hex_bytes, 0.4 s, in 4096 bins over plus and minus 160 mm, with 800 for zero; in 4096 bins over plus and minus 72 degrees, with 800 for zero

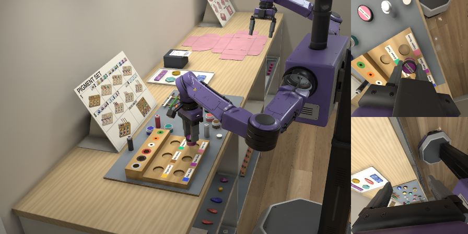R 389 649 1947, -21 92 -33, 84 0 -54, 94. L 9 787 1245, 1 100 1, 53 0 -85, 37. Base. Camera 885, -3 49 87, 100 6 0

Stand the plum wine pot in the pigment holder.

8008008008008008000006AE8968957FF8055C5FF5800800800
